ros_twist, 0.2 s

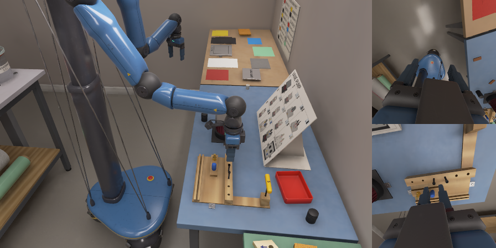R 583 -293 936, 0 0 -100, 5 -100 0, 24. L 239 516 1003, 0 0 -100, 88 -47 0, 77. Base. Camera 539 -1079 1650, -13 80 -59, 99 14 -3

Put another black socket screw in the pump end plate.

right_twist: {linear: {x: -0.004, y: 0.001, z: -0.057}, angular: {x: 0.00, y: 0.00, z: 0.00}}
right_gripper: {position: 0.024}
left_twist: {linear: {x: 0.000, y: 0.000, z: 0.000}, angular: {x: 0.00, y: 0.00, z: 0.00}}
left_gripper: {position: 0.077}
cmd_vel: {linear: {x: 0.000, y: 0.000}, angular: {z: 0.00}}
